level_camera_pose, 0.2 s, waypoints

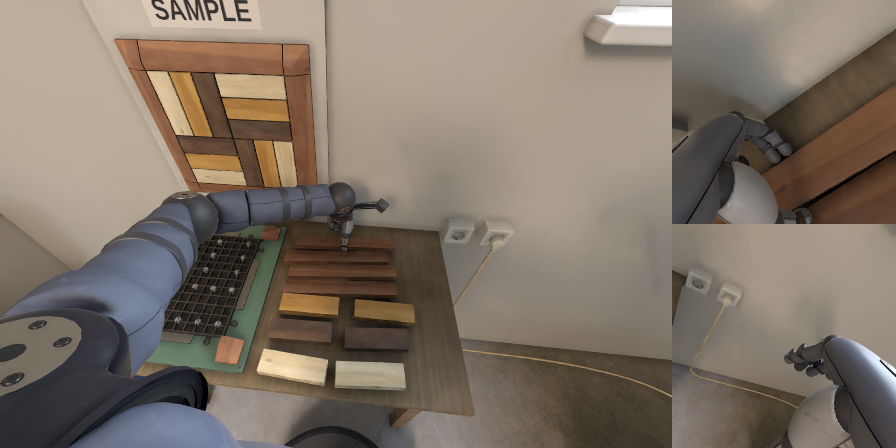R 464 269 76, 0 100 0, 41 0 91, 96, tips 15 -12 123, 21 106 124, 4 106 125, -13 107 122, -28 104 102. L 27 632 525, -1 97 -24, -5 -24 -97, 55, tips 15 -11 125, 24 -81 125, 6 -82 125, -10 -40 66, -21 -39 60. Base. Head 24 47. Camera 655, 0 73 68, 100 0 0
R616567269500600500541500591096t500500500i500500500m500500500r500500500l500500500 L507658381499597476495476403055t500500500i500500500m500500500r500500500l500500500 B500500500 E500500

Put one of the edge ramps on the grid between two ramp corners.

L507659381498597475495475403044t500492500i500508500m500508500r500500499
